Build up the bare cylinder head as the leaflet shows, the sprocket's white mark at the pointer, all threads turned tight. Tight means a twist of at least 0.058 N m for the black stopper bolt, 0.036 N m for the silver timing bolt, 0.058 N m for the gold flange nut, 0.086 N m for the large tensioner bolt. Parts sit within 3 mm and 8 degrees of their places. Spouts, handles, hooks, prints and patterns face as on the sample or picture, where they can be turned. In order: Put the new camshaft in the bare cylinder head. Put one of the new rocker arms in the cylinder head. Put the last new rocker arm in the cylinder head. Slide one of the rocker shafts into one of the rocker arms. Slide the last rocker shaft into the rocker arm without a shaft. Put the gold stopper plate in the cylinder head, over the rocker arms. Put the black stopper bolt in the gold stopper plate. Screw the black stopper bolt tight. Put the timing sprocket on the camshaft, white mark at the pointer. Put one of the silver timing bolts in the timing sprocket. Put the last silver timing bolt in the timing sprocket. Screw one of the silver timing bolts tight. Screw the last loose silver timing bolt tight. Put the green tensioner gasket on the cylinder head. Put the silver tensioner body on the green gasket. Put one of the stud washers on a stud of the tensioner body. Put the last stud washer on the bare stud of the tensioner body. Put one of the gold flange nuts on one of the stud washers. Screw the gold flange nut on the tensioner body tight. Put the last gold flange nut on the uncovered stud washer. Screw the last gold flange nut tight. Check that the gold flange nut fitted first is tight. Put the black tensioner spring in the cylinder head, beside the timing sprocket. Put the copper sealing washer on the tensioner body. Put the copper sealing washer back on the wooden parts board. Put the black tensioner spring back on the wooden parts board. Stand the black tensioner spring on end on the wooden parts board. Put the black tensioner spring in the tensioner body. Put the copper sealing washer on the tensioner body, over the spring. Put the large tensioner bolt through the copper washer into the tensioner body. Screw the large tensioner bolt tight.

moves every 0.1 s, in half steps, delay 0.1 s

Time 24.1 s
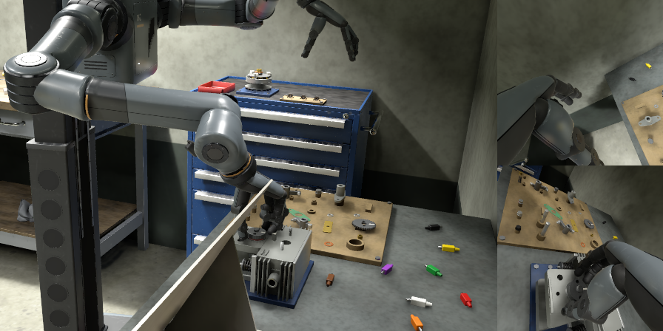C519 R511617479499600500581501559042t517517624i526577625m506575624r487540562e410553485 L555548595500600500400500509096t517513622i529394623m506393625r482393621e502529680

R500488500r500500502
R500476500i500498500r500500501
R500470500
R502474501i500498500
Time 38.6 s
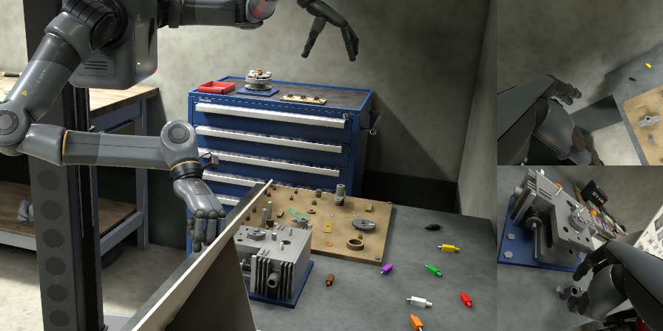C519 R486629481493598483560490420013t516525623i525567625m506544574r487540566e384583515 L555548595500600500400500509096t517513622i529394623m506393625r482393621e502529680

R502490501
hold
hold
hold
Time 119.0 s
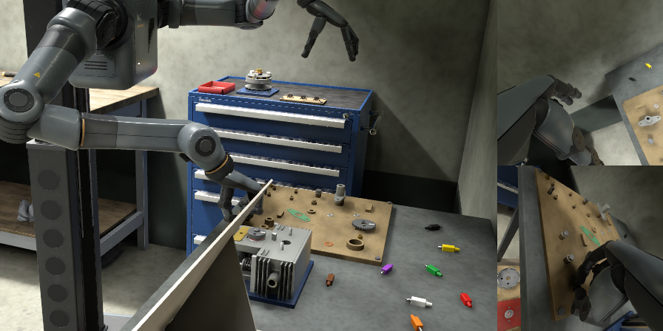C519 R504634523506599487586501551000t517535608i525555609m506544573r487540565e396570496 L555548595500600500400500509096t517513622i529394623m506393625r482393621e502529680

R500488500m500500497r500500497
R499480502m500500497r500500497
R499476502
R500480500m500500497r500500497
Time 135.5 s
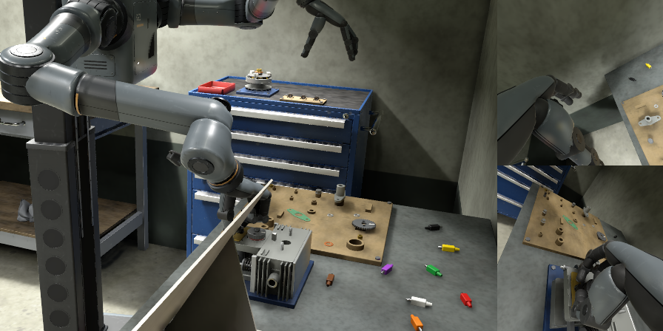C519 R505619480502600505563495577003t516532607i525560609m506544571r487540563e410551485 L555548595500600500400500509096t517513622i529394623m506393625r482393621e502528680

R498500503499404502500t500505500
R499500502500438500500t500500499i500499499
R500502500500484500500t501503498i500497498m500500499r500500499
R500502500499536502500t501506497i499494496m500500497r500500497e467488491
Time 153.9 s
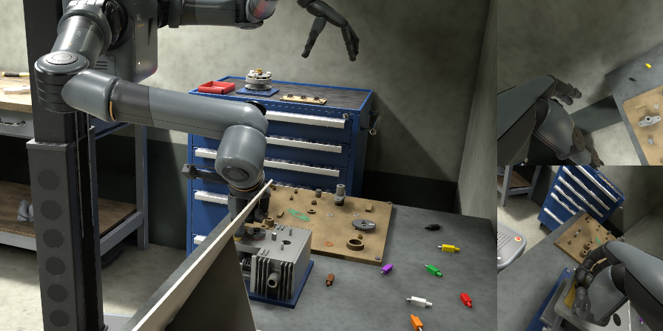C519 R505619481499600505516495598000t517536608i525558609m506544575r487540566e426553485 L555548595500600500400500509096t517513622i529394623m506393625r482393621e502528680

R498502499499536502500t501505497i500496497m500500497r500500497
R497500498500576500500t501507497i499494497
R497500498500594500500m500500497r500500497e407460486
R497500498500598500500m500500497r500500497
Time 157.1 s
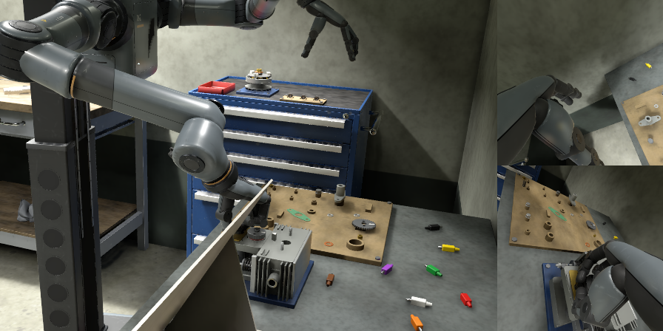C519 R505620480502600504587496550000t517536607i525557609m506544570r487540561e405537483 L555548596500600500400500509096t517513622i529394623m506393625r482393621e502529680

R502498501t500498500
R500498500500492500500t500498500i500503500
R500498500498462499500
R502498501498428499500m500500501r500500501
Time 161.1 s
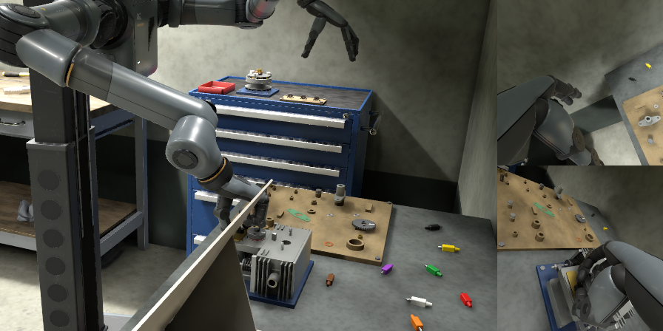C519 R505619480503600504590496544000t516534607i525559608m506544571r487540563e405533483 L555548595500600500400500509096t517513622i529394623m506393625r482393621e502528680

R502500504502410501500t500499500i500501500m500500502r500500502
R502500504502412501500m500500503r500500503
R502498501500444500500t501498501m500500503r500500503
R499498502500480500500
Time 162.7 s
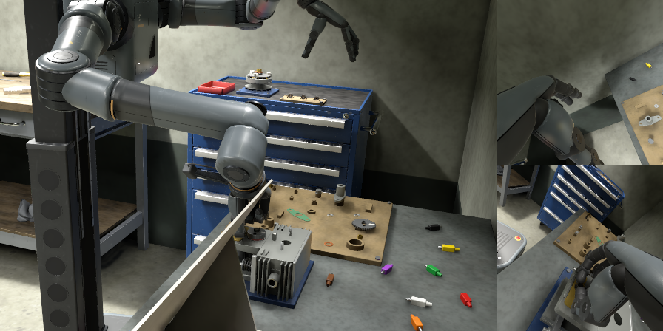C519 R505620481499600505534496594000t517535607i525557609m506544573r487540564e421551484 L555549596500600500400500509096t517513622i529394623m506393625r482393621e502529680

R498500496501598498500m500500497r500500497e424426493
R500500497500592500500t501504498i500495497r500500498
R500500500501556498500t500501499i500498499m500500501r500500501
R500498500t500499500i500501500m500500502r500500502
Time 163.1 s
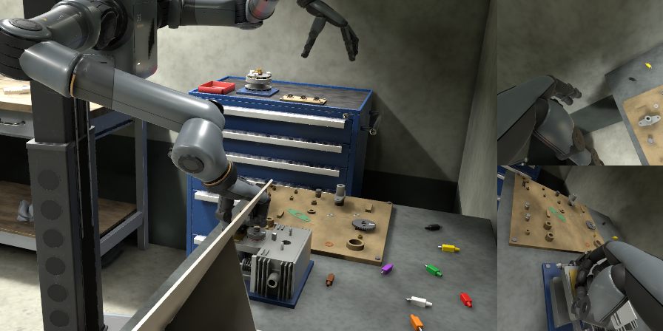C519 R505620480502600504587496550000t517536607i525557609m506544569r487540561e406536483 L555548596500600500400500509096t517513622i529394623m506393625r482393621e502529680

Rt500499500i500502500
R500498500500492500500t500498500i500503500
R500498500499462502500t500498500
R502498501499428502500i500502500m500500501r500500501
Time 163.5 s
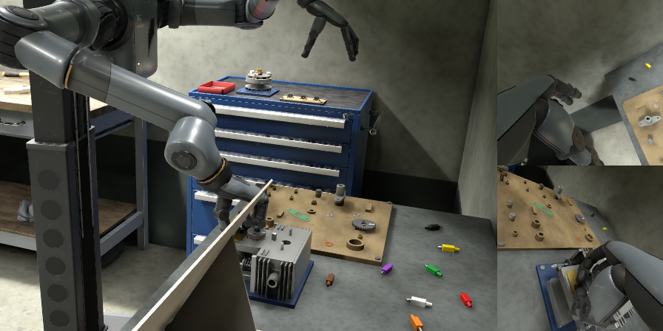C519 R505619480504600504590495544001t517534607i525559609m506544571r487540563e405534483 L555548595500600500400500509096t517513622i529394623m506393625r482393621e502529680

R502500504500410500500m500500502r500500502e564570503
R502500504500406500500t501503501i500497500m500500504r500500504
R500502503500402500500t500505501i499495500r500500503
R499502504499404502500
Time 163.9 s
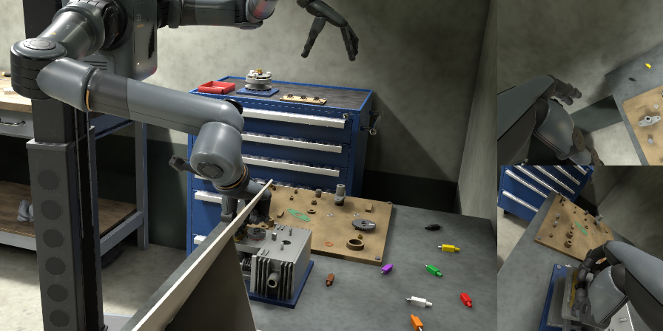C519 R505619480501600505550495587002t517534607i525560609m506544573r487540565e416548483 L555548595500600500400500509096t517513622i529394623m506393625r482393621e502529680

R500500503499440502500t500500499i500499499
R500502500499484502500t501502498i500497498m500500499r500500499
R497502498499536502500t502506497i500495497m500500497r500500497
R497500498500576500500t501507497i499494497e427470485
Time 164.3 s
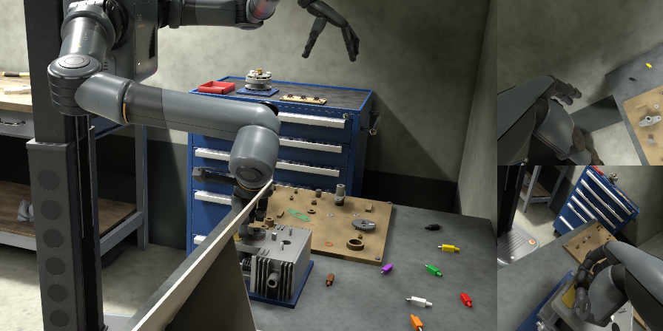C519 R505620481499600505508495600000t517535607i525557609m506544575r487540567e428553486 L556548596500600500400500509096t517513622i529394623m506393625r482393621e502529680

R497500498500594500500m500500497r500500497
R497500498500598500500t501508496i499493496m500500497r500500497
R498500496500598500500m500500497r500500497e424424493
R500500497501592498500t502506497i500494497
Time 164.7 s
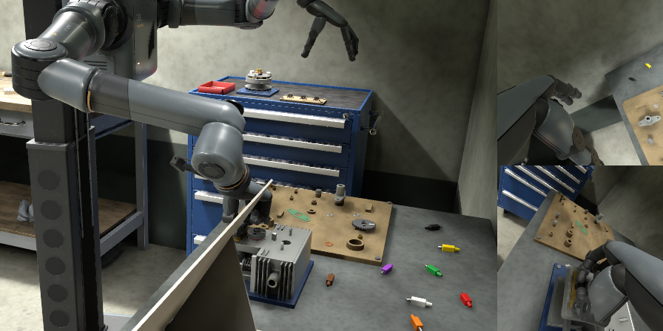C519 R505620480501600504564496577000t516536607i525557609m506544571r487540563e412545483 L555548595500600500400500509096t517513622i529394623m506393625r482393621e502529680

R499500502501556498500t501501499i500498499m500500501r500500501
R499498502501520498500t500499500i500501500m500500502r500500502
Rt500498500
R500498500500492500500t500497500i500503500
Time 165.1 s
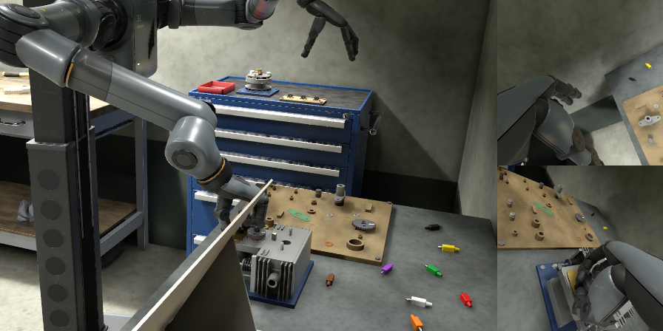C519 R505620480503600504590495542000t516536607i525557609m506544571r487540562e405533483 L555548595500600500400500509096t517513622i529394623m506393625r482393621e502529680

R500498500500462500500
R502498501500428500500m500500501r500500501e535574503
R502500504500410500500i500501500m500500502r500500502
R503500502500406500500t501504500i500497500m500500503r500500504
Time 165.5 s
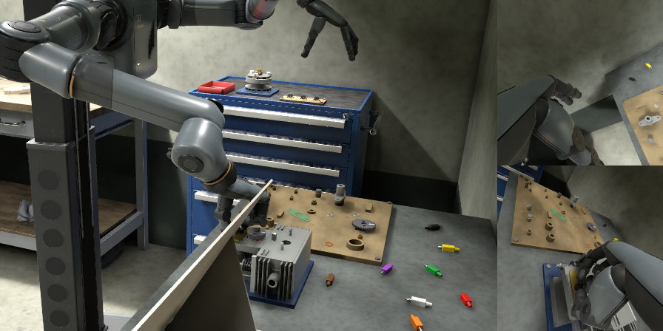C519 R504619480502600504576495565003t516533607i525560609m506544571r487540563e408541483 L555548596500600500400500509096t517513622i529394623m506393625r482393621e502529680

R500502503499402502500t501505500i500495500
R499500504499406502500
R499500502499438502500t500499500i500499499
R500502500499484502500t501502499i500498498m500499499r500500499
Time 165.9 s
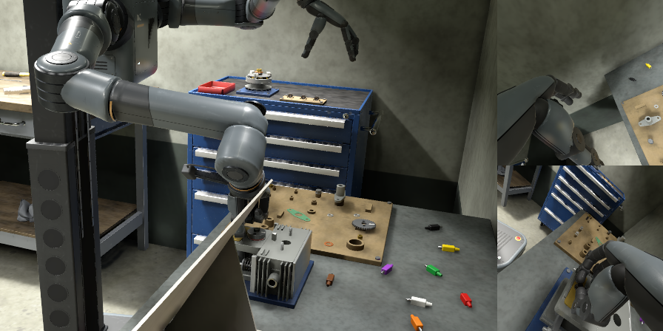C519 R505620481499600505516495599000t517536607i525557609m506544574r487540567e426553485 L555548595500600500400500509096t517513622i529394623m506393625r482393621e502529680

R498502499499538502500t501505497i500495497m500500497r500500497e467484491
R498500496499576502500t501507497i499494497
R497500498500594500500m500500497r500500497
R497500498501598498500t502507497m500500497r500500497e409444490
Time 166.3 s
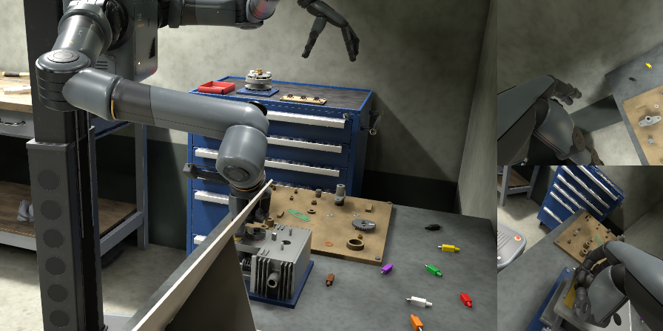C519 R505620481499600505533496594000t517535607i525557608m506544572r487540564e421550484 L555548595500600500400500509096t517513622i529394623m506393625r482393621e502528680

R497500498501598498500m500500497r500500497
R497500498500592500500t502505498i500495498
R497500500500558500500t500502499i500498499m500500501r500500501
R499498502501520498500t499499500i500501500m500500502r500500502
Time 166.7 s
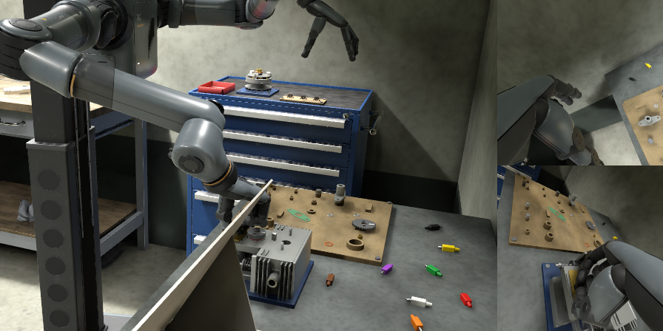C519 R505620480502600504586496550000t517536607i525557609m506544569r487540561e406536483 L555548595500600500400500509096t517513622i529394623m506393625r482393621e502529680

Rt500498500
R500498500500492500500t500497500i500503500e503502500
R500498500499462502500e514542500
R502498501500428500500t500499500m500500502r500500501
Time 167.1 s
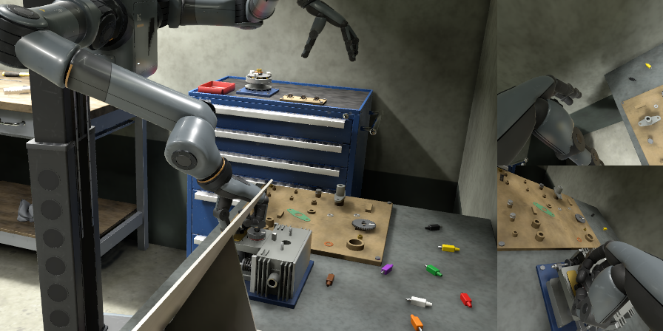C519 R505619480503600504590495544001t516534607i525558609m506544570r487540563e405533483 L555548595500600500400500509096t517513622i529394623m506393625r482393621e502529680

R503500502500410500500m500500503r500500502
R502500504500414500500t501500500m500500503r500500503e573554505
R502498504500444500500m500500502
hold
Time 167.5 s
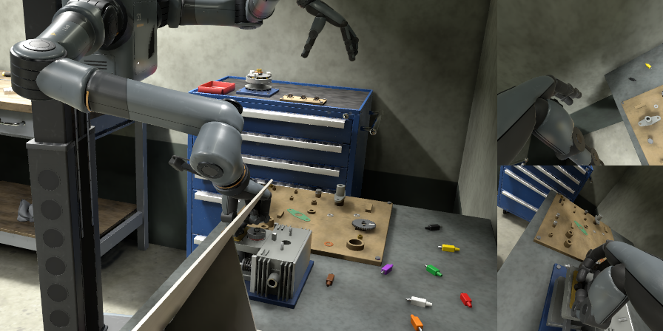C519 R505619480501600505551495586003t516533607i525560609m506544573r487540565e415548484 L555548595500600500400500509096t517513622i529394623m506393625r482393621e502529680

Rm500500501r500500501
R496498499500500500500
hold
hold
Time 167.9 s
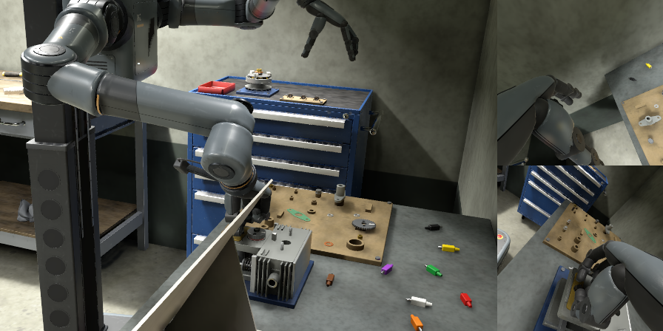C519 R505619481501600505543495590003t517533607i525560609m506544574r487540567e418549484 L555548596500600500400500509096t517513622i529394623m506393625r482393621e502529680

R503504500499458502500t500502500i500497500
R502504501499422502500t500505500i499495500
R503502502500440500500
R502502501499484502500i500501500
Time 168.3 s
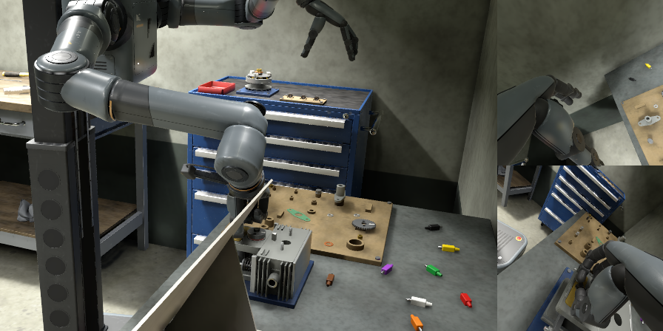C519 R504620481499600505516495599000t517535607i525558609m506544575r487540567e426553485 L555548595500600500400500509096t517513622i529394623m506393625r482393621e502529680

R498502499499536502500t501500499i500497498
R497500498500576500500t501503498i499494497m500500497r500500497e430470485
R497500498501594498500t501505497i499493496
R498500496501596498500t501506497i499493496m500500497r500500497
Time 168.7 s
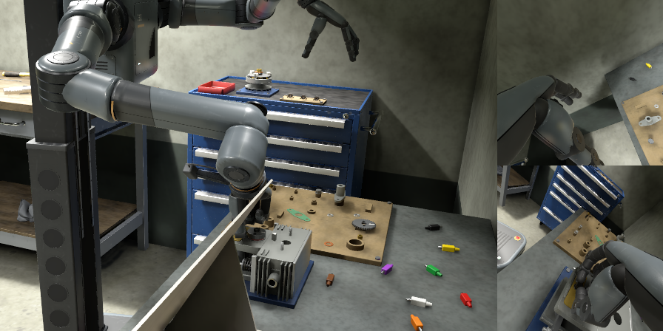C519 R505620481499600505534496594000t517535607i525557609m506544574r487540566e421551484 L555548595500600500400500509096t517513622i529394623m506393625r482393621e502529680

R498500496500598500500m500500497r500500497e427424492
R500500497500592500500t501505498i499494497r500500498
R500498500501556498500t501501499i500498499m500500501r500500501
Rt500499500i500501500
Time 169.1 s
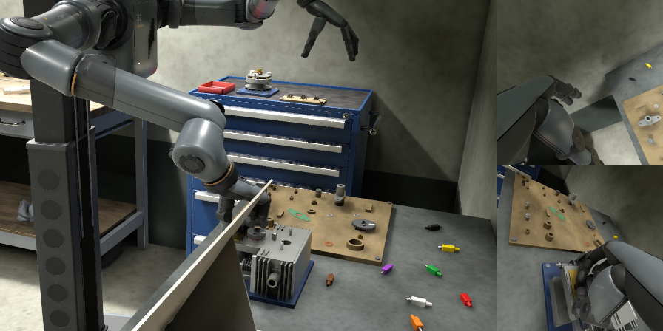C519 R505620480502600504587496550000t517535607i525557609m506544570r487540562e406535483 L555548596500600500400500509096t517513622i529394623m506393625r482393621e502529680

R500498500t500499500i500502500
R500498500500492500500t500498500i500503500
R500498500500462500500
R500498503500428500500i500502500m500500501r500500501
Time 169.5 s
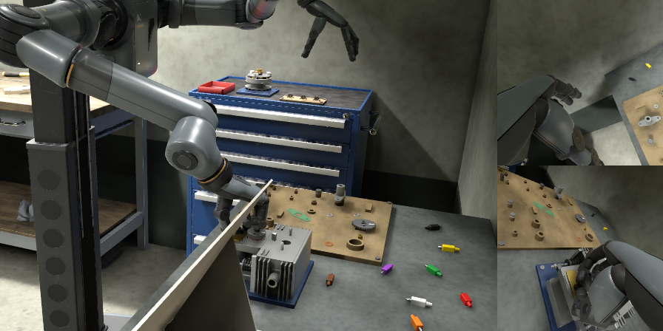C519 R505620480503600504590495544001t516534607i525559609m506544572r487540564e405533483 L555548595500600500400500509096t517513622i529394623m506393625r482393621e502529680

R502500504500410500500m500500502r500500502e561568504
R502502504500406500500t501503501i500497500m500500503r500500503
R500502503499402502500t501505501i500495500
R499502504499406502500i500495500
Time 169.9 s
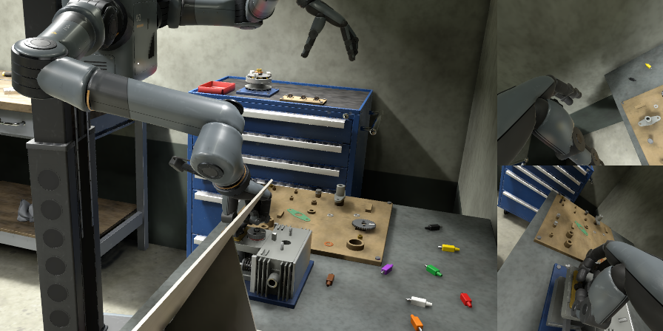C519 R505620480501600505549495587002t517534607i525560609m506544574r487540566e416548483 L555548595500600500400500509096t517513622i529394623m506393625r482393621e502529680

R499500502499438502500t500500499i500499499
R499502502499484502500t501503497i500497497m500500498r500500498
R498502499499538502500t501506496i499495496m500500497r500500497
R498500496500576500500t501505498i500496498m500500497r500500497e430468485
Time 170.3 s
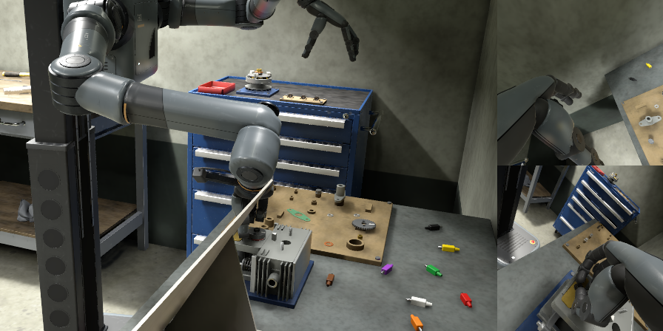C519 R505620481498600505508495600000t517535607i525557608m506544574r487540566e428553486 L556548596500600500400500509096t517513622i529394623m506393625r482393621e502529680

R498498496500594500500t501502499i500498499m500500497r500500497
R498500496500598500500t501503499m500500497r500500497
R500500497500598500500t501504499i500496498m500500497r500500497
R498500499501590498500t501503499i500497499
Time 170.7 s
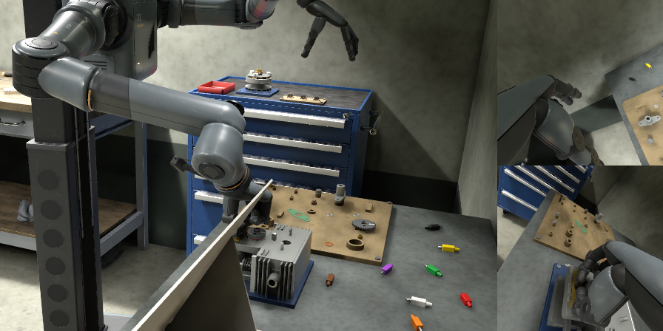C519 R505620480501600505565496576000t517536607i525558608m506544570r487540562e412544483 L555548595500600500400500509096t517513622i529394623m506393625r482393621e502529680

R500498500501556498500t500501500i500499500m500500501r500500501
R502498501501520498500t500499500i500501500m500500502r500500502
R502498501t500498500i500502500
R500498500500492500500e503500500
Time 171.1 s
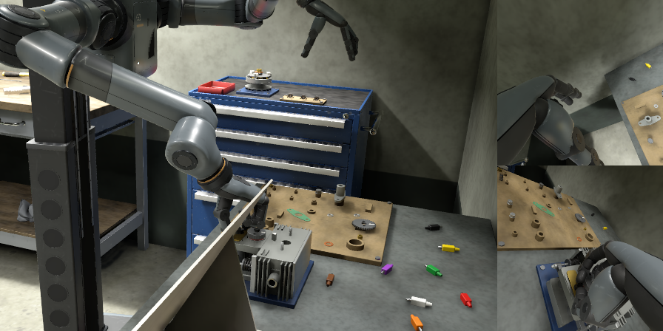C519 R505620480503600504591495542000t517535607i525557609m506544570r487540562e405533483 L555548595500600500400500509096t517513622i529394623m506393625r482393621e502529680

R500498500498460499500e514540500
R502498501498428499500i500501500m500500501
R500500503500410500500t500499500m500500502r500500502
R500502503500406503500t501503500i500497500m500500504r500500504
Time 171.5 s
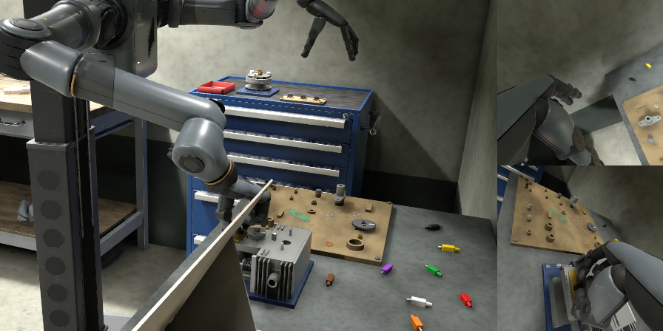C519 R505619480503600504576495565002t517534607i525560609m506544571r487540563e408541483 L555548596500600500400500509096t517513622i529394623m506393625r482393621e502528680

R500502503500402503500t501505500i500495500
R500502503499406502500
R499500502499438502500t500500499i500499499
R497502500499484502500t501503498i500496497m500500499r500500499
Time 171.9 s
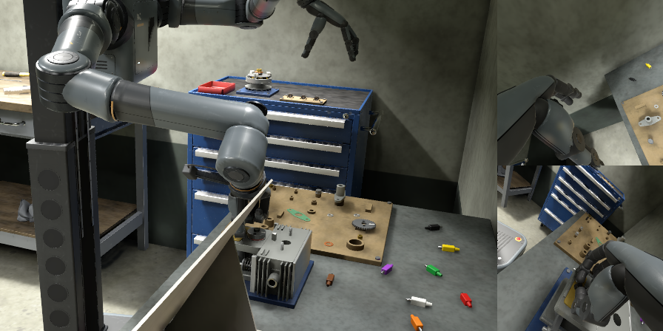C519 R505620481499600505516495599000t517536608i525558610m506544574r487540566e426552485 L555548595500600500400500509096t517513622i529394623m506393625r482393621e502528680

R498504499499536502500t501506497i500494496m500500497r500500497e464486492
R498502496500576500500t501505498i500496498
R498502496500594500500m500500497r500500497
R498502496500598500500t502506497i500495497m500500497r500500497e412442489
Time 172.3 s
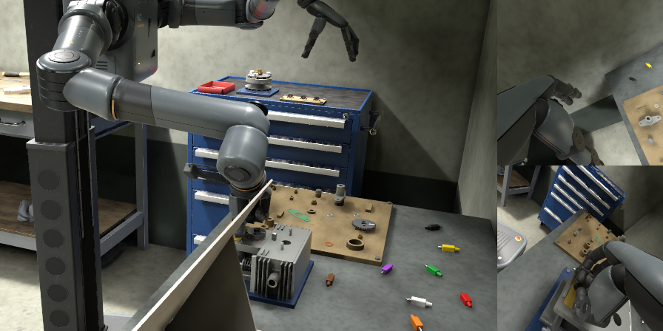C519 R505620481499600505533495594000t517535607i525557608m506544572r487541564e422550484 L555548596500600500400500509096t517513622i529394623m506393625r482393621e502529680

R498502496500598500500t502507497i500494497m500500497r500500497
R497502498500592500500t501505498i499495498
R499500502501558498500t500502499i500498499m500500501r500500501
Rt500499500i500501500m500500502r500500502
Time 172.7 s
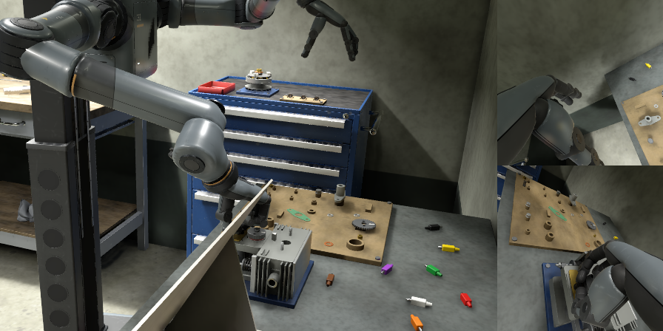C519 R505620480502600504586496551000t517536607i525557608m506544569r487541561e406536483 L555548596500600500400500509096t517513622i529394623m506393625r482393621e502529680

R502498501t500498500
R500498500500492500500i500502500
R500498500500462500500i500502500e512544501
R502498501500428500500m500500501r500500501
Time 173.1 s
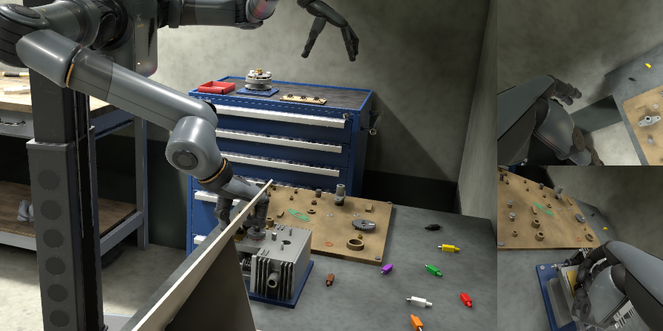C519 R505620480503600504590496544001t516534607i525558608m506544570r487541562e405533483 L555548595500600500400500509096t517513622i529394623m506393625r482393621e502529680

R503498502500410500500t501499500m500500503r500500502
R503500502500412500500r500500503
R500500503500446500500m500500503r500500503
R499500502499480502500
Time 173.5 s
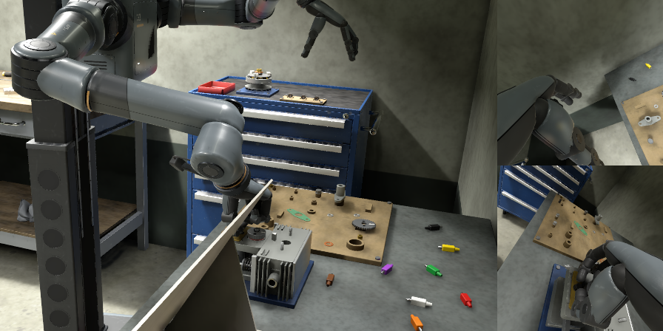C519 R505619480501600505551495586002t517533607i525560608m506544573r487540564e416548484 L555548595500600500400500509096t517513622i529394623m506393625r482393621e502528680

R496498502499496502500t500499501
R497496500
hold
hold
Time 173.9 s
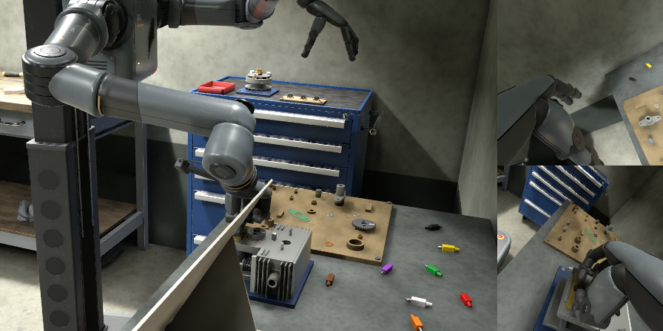C519 R505619481500600505542495590003t517532608i525560608m506544575r487540566e418549484 L555548596500600500400500509096t517513622i529394623m506393625r482393621e502528680

hold
R500502500500458500500t500506500i499496501
R499504502500422500500
R502504504500442500500i500498500e563512508
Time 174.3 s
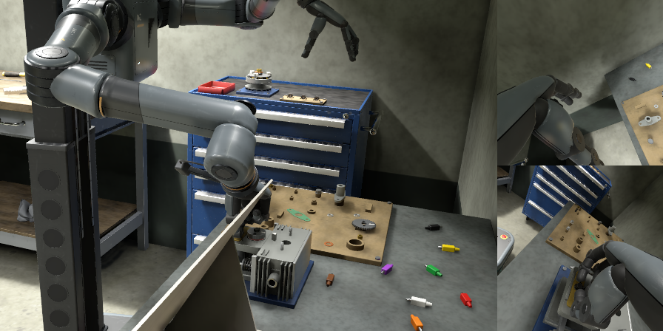C519 R504620480500600505532495595002t517533608i525559609m506544575r487540566e421551484 L555548595500600500400500509096t517513622i529394623m506393625r482393621e502528680

R502504501499484502500t501500499i500498498
R498502499499536502500t501503498i500496497m500500499r500500499
R497500498500576500500t501506496i499493496m500500497r500500497
R497500498500594500500
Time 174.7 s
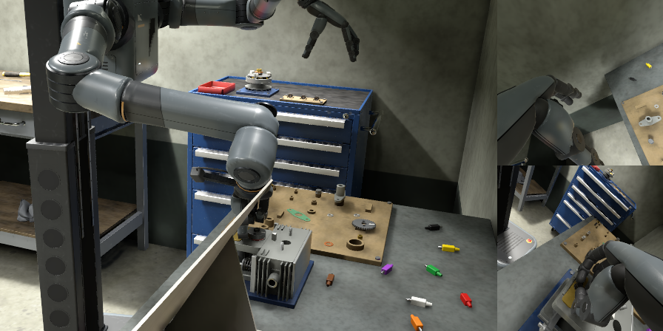C519 R505620481498600505518496598000t517535608i525557609m506544574r487540566e426551485 L556549596500600500400500509096t517513622i529394623m506393625r482393621e502529680

R500500497501598498500t502507497m500500497r500500497
R500500497501596498500i499493496m500500497r500500497
R500500497500590500500t501505498i499494498m500500498r500500498e452410495
R500498500501558498500t500502499i500498499m500500501r500500501
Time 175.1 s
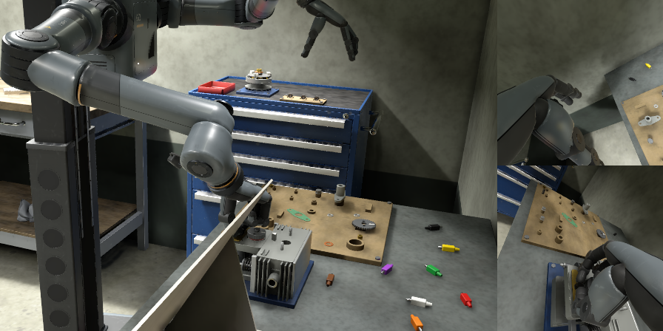C519 R505620480502600505577496564000t517536607i525557609m506544570r487541562e408541483 L555548595500600500400500509096t517513622i529394623m506393625r482393621e502529680

Rt499499500i500501500m500500502r500500502
R500498500t500499500i500502500
R500498500500492500500t500498500i500503500
R500498500499460502500
